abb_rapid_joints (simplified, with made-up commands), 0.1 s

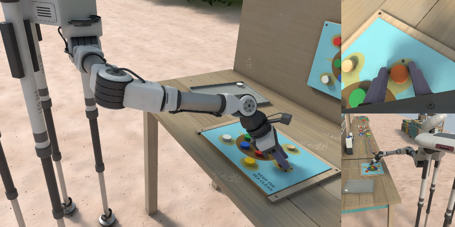R joints 49 91 -101 85 -116 43 42, 959 -49 35, 67 9 -74, 13 -99 0, 36. Torso joints 642. Base. Camera 865 -818 570, -30 82 -49, 93 35 3
MoveAbsJ [48.7,90.6,-101.3,84.8,-115.8,43.5,42.4], v10, fine, tool0;
g_MoveTo 36.2;
Set_torso [642.0];
Set_base [0.0,0.0,0.0];

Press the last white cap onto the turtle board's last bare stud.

MoveAbsJ [48.7,90.6,-101.4,84.8,-115.8,43.5,42.4], v10, fine, tool0;
g_MoveTo 43.3;
